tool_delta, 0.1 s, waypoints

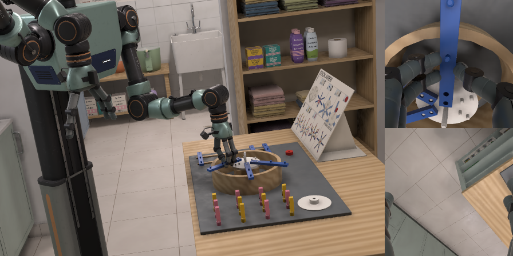R -298 357 1271, 0 100 0, 53 0 85, 126, tips 0 -75 146, 12 74 147, -12 74 147. L 37 681 1724, 5 100 -6, -52 8 85, 11, tips 0 13 143, 12 -15 146, -12 -15 146. Base. Camera 789, -4 30 95, 99 12 0

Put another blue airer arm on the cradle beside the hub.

R500500500500500500500 L499499502503501499489t500473485i500525489m500524489 B500500499
